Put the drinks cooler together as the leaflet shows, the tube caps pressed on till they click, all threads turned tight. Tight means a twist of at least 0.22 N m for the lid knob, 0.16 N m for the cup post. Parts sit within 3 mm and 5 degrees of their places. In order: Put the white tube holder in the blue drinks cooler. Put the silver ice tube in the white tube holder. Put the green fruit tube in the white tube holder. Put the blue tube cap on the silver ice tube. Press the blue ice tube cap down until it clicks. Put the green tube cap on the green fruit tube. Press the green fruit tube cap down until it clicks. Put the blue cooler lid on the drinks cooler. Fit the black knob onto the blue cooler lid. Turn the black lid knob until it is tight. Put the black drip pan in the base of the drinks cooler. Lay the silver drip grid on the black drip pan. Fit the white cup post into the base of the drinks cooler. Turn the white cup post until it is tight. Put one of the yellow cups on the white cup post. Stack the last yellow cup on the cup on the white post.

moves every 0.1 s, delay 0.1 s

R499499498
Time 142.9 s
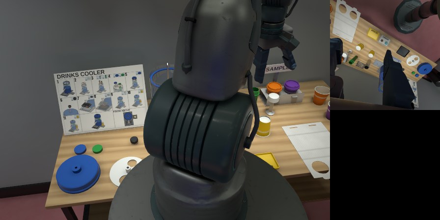C540 R563618421500600499405500468090e534480368

B501497500
B504490500
B509479500
B513468500
B517459501
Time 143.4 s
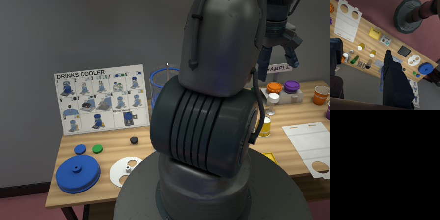C540 R567618424500600499405500468090e537481370

R502499500 B521451501
B524444501
B526438500
B527434500
B528433501
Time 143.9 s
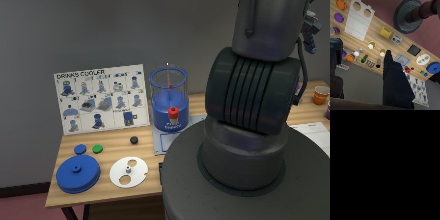C540 R589618444500600499405500468090e557481389

B528434501
B527436501
B525440500
B522446501
B519454500
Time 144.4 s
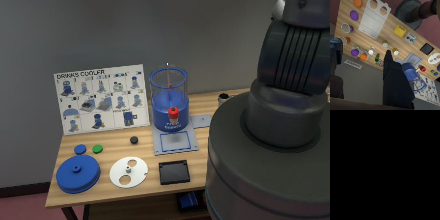C540 R615618468500600499405499468090e583480412

B515463500
B511473500
B507483501
hold
hold
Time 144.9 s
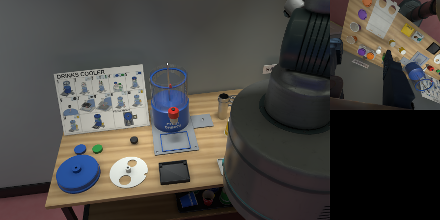C540 R627618478499600499405499467090e597480424

hold
hold
hold
R483506496499495500500
R463513492498490500500
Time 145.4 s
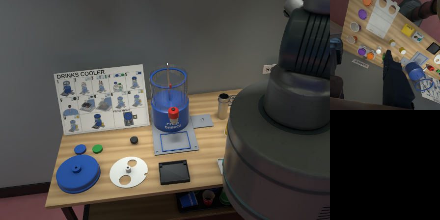C540 R627618478500600499406499467090e598480425

R445520488498486499500
R439522488498484499460
R436524486497483500460
R436525486497483500460
R436525486497483500465
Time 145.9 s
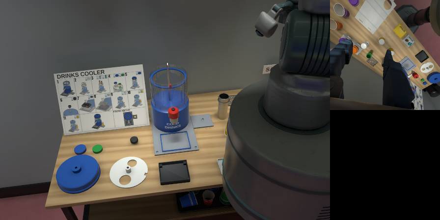C540 R599629472502600494417499444061e587481430

R436524485498483500500
R436524485498483500500
R436525484498483500500
R436525485498482500500
R436525484499482500500
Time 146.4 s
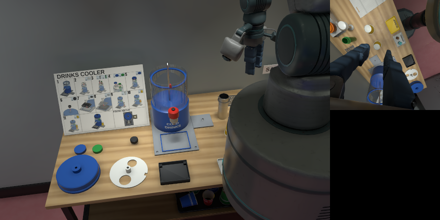C540 R568642465506599491437497422039e568487440

R437525484499483500500
R437526483499483500500
R438527483499483500500
R438527483499483500500
R438527482500483500500
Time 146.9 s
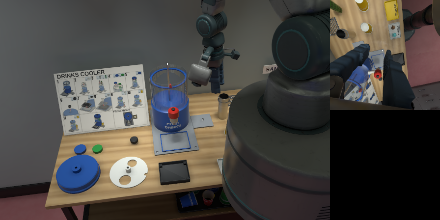C540 R536656457511599492464497407039e541497445

R439528482500482500500
R440530482500482500500
R441531482500482500500
R442532482501483500500
R443534482501483500500
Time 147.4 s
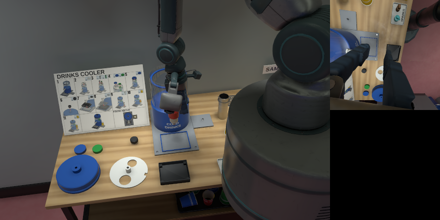C540 R506671448516599496494497400039e512512439

R445537483501483500500
R447539483501483500500
R448542483501484501500
R450543483500484501500
R451545483500484501500
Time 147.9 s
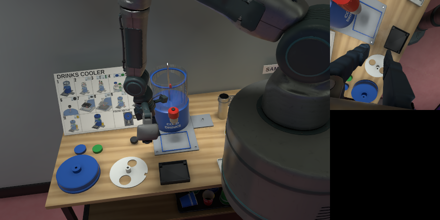C540 R479691439517598503523499403039e490532427

R452545484501485501500
R456544484501486501500
R460540486501487501500
R468532489501489501500
R477523492501492502500
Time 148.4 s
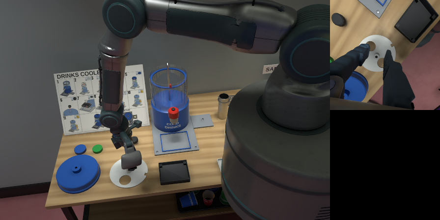C540 R457713431517598508546499411039e478558415

R487512496500495502500
R495504498
R499499500
hold
hold
hold
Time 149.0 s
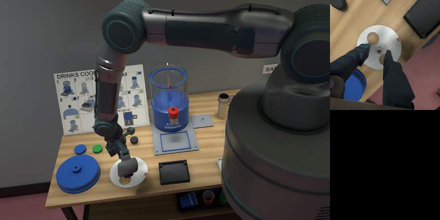C540 R452718429515598509552500414039e476566411

hold
R502497499
hold
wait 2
R502506501
R503514501
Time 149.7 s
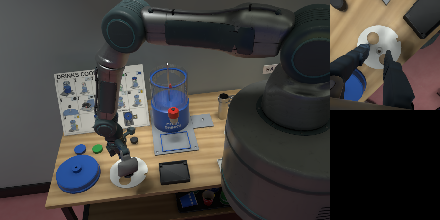C540 R452718429515599509552500414039e476565411

R503522501501500500500
R501525501
R501522500
R501515500
R500507501
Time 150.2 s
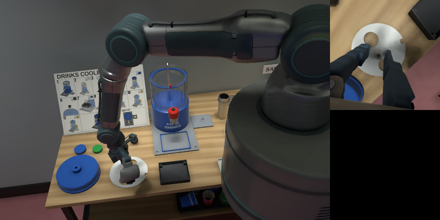C540 R452728430515598509551500414039e476576411

R500503502
R500501502
hold
R501499500
R501498500500500500461
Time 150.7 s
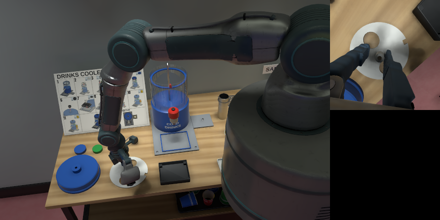C540 R452731431515598509551500414039e477579412

hold
hold
hold
hold
hold
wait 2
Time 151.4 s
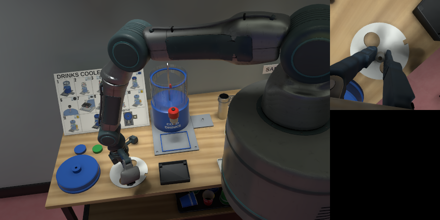C540 R452731431515598509551500414021e477579412

hold
hold
R501483500
R500466502500501500500
R498449510500504500500
R499444520500508499500
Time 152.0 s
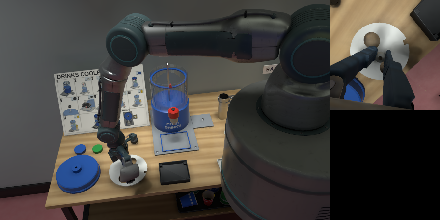C540 R451725431515598509551501414021e476573412

R498443531500512499500
R498445537500514499500
R497448540500515499500
R497448541501516499500
R498449542501516499500
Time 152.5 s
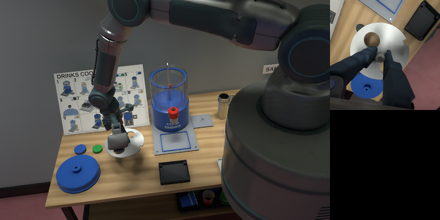C540 R450698446517598506533500406021e481552421

R499449542501516500500
R501450542501516500500
R502450543501517500500
R504451544501517500500
R506453545501517500500
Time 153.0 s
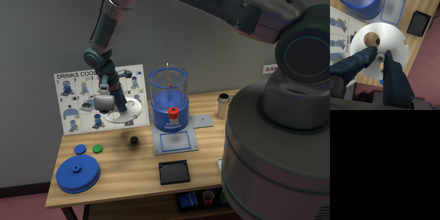C540 R448674468519598502505501400021e490539431

R510455546500518500500
R514458548500518500500
R520462549500519500500
R525467549501519500500
R532474549501519500500
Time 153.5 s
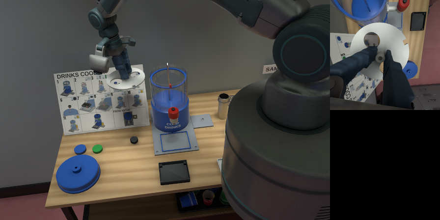C540 R453652492518598496473501404021e500534442

R537480547500519500500
R539486542500518501500
R538491535500516501500
R533495525500512500500
R526497517500509500500
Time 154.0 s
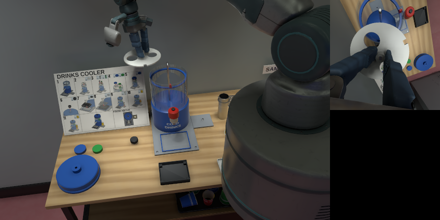C540 R470643515515598490444500417021e512535454

R514498508501505500500
R506498502
hold
hold
hold
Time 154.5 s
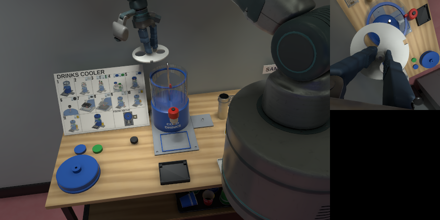C540 R476643520514598489437500423021e516535457

hold
hold
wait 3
R508499494
R515500488
R524501481
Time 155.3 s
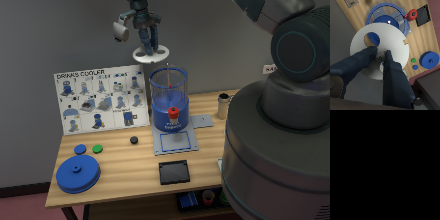C540 R478643519514598489437500422021e516534457

R529501477
R530501476
R528501478
R523501482499499500500
R517501487
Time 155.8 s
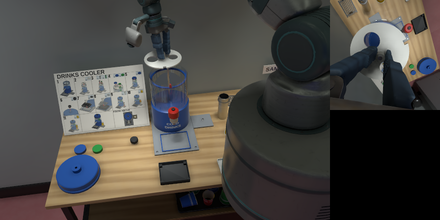C540 R491645508514599489437500422021e522521453

R510501492
R506502496
R503503498
R502506499
R501509499
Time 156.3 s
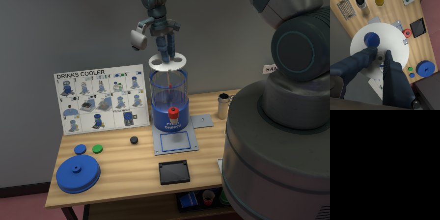C540 R494647506514598489438500422021e524518453

R501514499
R501521499
R501528499
R501530499
R501527499
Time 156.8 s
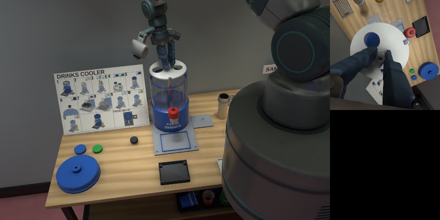C540 R494658506514598488438500422021e522524456

R501519499
R501512499
R502505499
R502502499
hold
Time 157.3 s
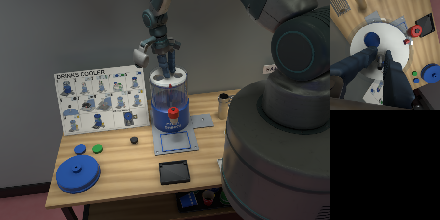C540 R494666506514598489438500422021e520531458

hold
R501500499500500500510
hold
hold
hold
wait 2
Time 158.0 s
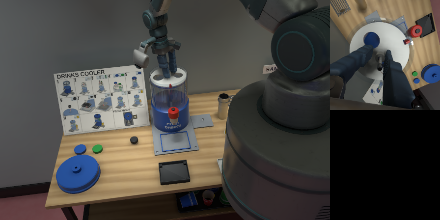C540 R494666505514598489438500422031e520532458

R501497499
R500496498
R500487497
R500473497
R501458498
R502449499
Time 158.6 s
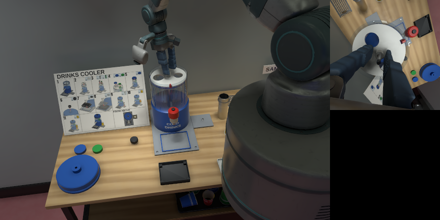C540 R494659505514598489438500422031e521528457

R507452497
R513463496500499500500
R524481493500499500533
R536497492500498500500
R547512492499498500500
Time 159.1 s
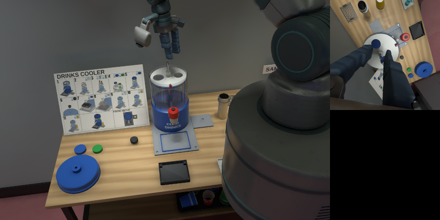C540 R500642503514599490439500421039e527513451

R554523495499498500500
R556531497499498500500
R555536498500498500500
R553539498500498500500
R550541499
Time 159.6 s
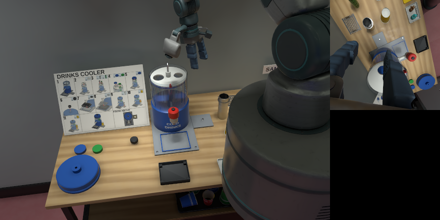C540 R527656502513598489442499419064e538513457

R548544499
R545547500
R541546501501501499500
R535544503502503499500
R526537505502504499500
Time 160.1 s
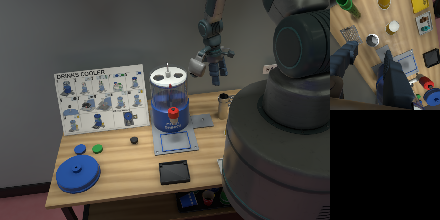C540 R549680503513598489441499419064e549528469

R518528505501504499500
R510517504
R504508501501502500500
hold
hold
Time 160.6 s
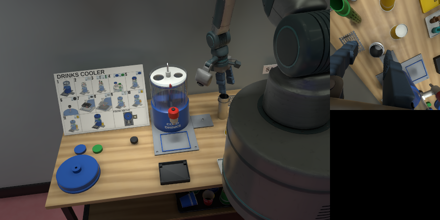C540 R556691505513599489437500422064e554539474

R500498499
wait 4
R499499498
hold
hold
R499499499
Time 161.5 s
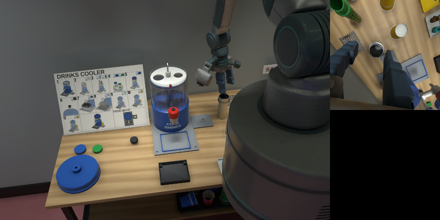C540 R556691505513599489437500422064e554539474

hold
hold
R500507499
R500515499
R500524499
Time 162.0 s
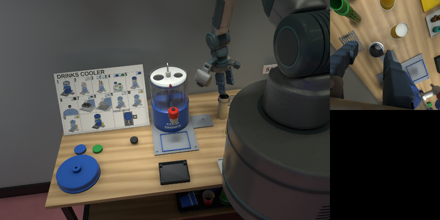C540 R556693505513599489437500422064e554540474

R500526500
R500523498
R500515499500500500500
R501508501
R502504502
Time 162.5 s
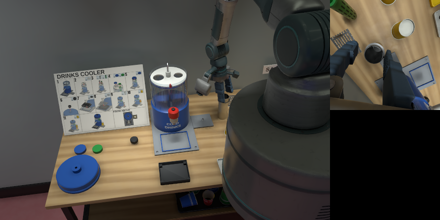C540 R556704505513598489437500422064e554551477

hold
hold
hold
R500498499500500500460
R500499499500500500460
R500499499500500500460
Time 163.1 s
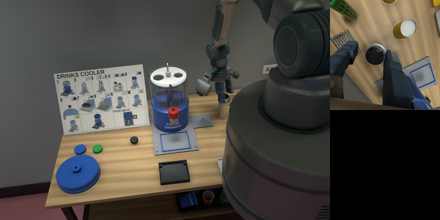C540 R556704506513598489437500422061e554552477

R500499499500500500460
R500499499500500500490
R500499499500500500490
R499499498500500500490
hold
hold
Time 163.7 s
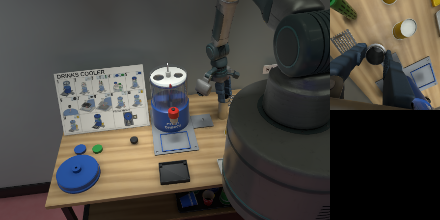C540 R556705505513598489437500422045e554552477

R500499499
hold
hold
hold
R500481499
R499461500501499500500
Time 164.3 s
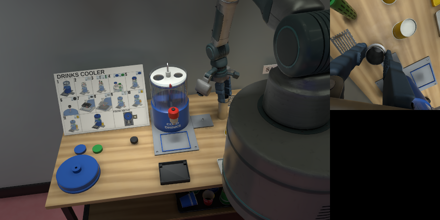C540 R556704505513598488437499422045e554551477

R495442504501497500500
R489435506501494499500
R482432512502491499500
R476434516502490499500
R471438519502490500500
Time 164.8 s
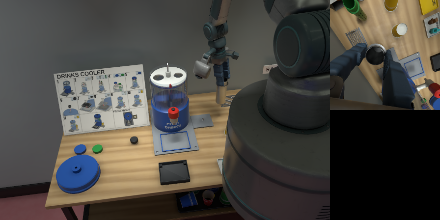C540 R552679508514599492443502418045e552530470

R467440521503490500500
R464443522504491500500
R462444522504493499500
R459447520503493499500
R455449518503493500500
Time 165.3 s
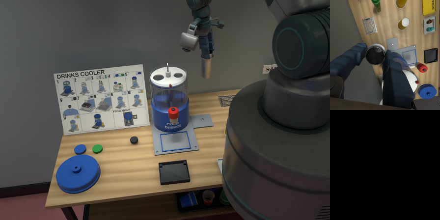C540 R536649519516599500457507410045e545513460

R451452515503492500500
R447455510503492501500
R443463501501491501500
R440471492500490501500
R441484480498490501500
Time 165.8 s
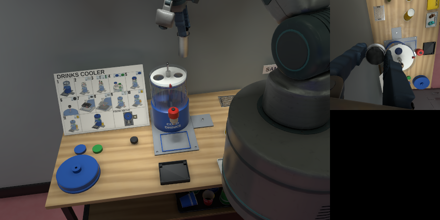C540 R510626525515599506470510405045e535507451

R445496469497492501500
R457508460495494500500
R470514456494495499500
R485515460494497498500
R495512468495498498500
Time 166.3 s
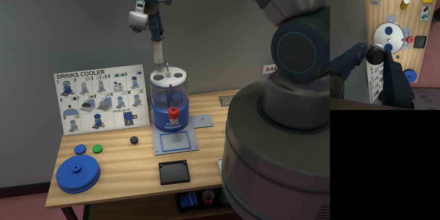C540 R485626510515599501483504401045e523508445

R501506482
R502502493
hold
hold
hold
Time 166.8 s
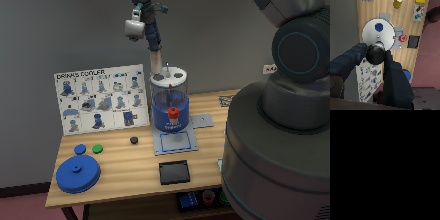C540 R484630501517598497485500401045e520508443

hold
R502498499
R503498499
hold
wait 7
R503505500
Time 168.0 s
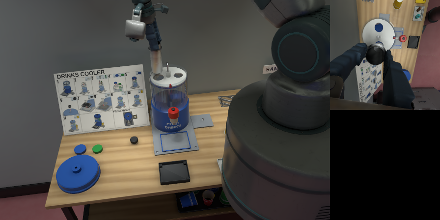C540 R484630501517598497485500401045e520508443

R504513500
R504518500
R503517499
R502512499
R502509499
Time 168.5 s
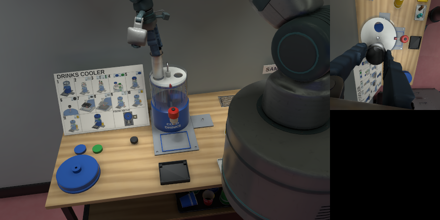C540 R485637502517598497485500401045e519512445

R501510499
R501515499
R501522499
R501529499
R501532499
